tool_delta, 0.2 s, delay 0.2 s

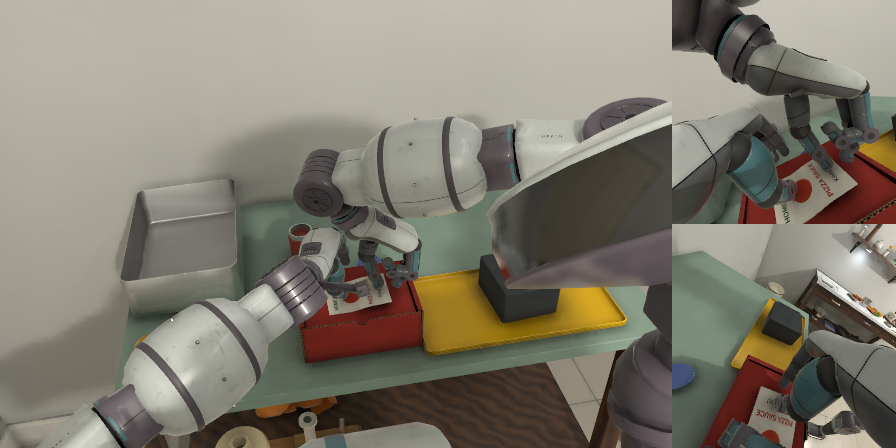R 41 767 852, -8 100 0, 100 8 -1, 3, tips 21 42 153, 24 75 155, 8 54 93. L -44 762 868, 22 88 42, 4 42 -91, 40, tips 21 -27 153, 30 -88 154, 6 -88 155. Base. Camera 883, -4 60 80, 100 7 0

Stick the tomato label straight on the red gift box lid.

R502502494500500500499t500501500i500500500m500500500 L496501509501500500506t495507500i500501500 B500500500
